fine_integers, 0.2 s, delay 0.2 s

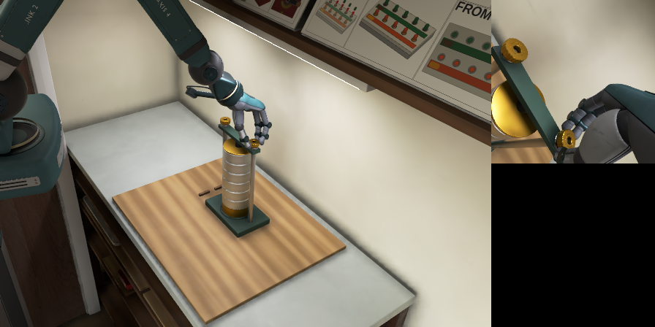R 590 11 292, 10 -29 -95, 91 42 -4, 21, tips 15 28 124, 24 65 125, 7 64 125. Base. Camera 242 -935 928, 27 77 -57, 95 -31 3
58987,1141,29226,15541,24329,-2875,2106,1546,2845,12415,2380,6483,12528,675,6420,12509,0,0,0

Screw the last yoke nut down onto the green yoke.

58965,1056,29243,17529,24109,-2391,320,1846,5858,11186,2169,4959,12007,565,4906,11801,13,0,0
